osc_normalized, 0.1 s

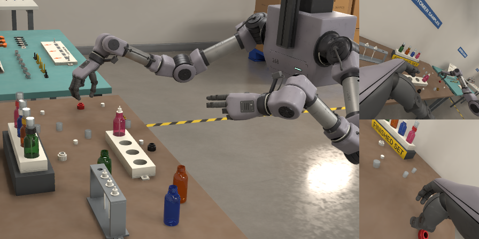R 673 -480 82, -1 0 -100, 100 8 -1, 42, tips 15 19 124, 23 76 125, 5 75 125, -11 40 66, -27 37 59. L 501 203 250, -26 -90 -34, -96 27 0, 96, tips 15 12 123, 26 -105 124, 5 -106 125, -11 -40 66, -27 -38 60. Base. Camera 1513 1493 787, -51 -79 -35, -85 53 5

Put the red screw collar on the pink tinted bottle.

[-0.021, -0.113, -0.058, 0.011, -0.011, -0.023, 0.14, 0.000, 0.000, 0.000, 0.000, 0.000, 0.000, 0.000, 0.000, 0.000, 0.000, 0.000, 0.000, 0.000, 0.000, 0.000, 0.000, 0.000, 0.000, 0.000, 0.000, 0.000, -1.00, 0.000, 0.000, 0.000, 0.000, 0.000, 0.000, 0.000, 0.000, 0.000, 0.000, 0.000, 0.000, 0.000, 0.000, 0.000, 0.000, 0.000, 0.000]
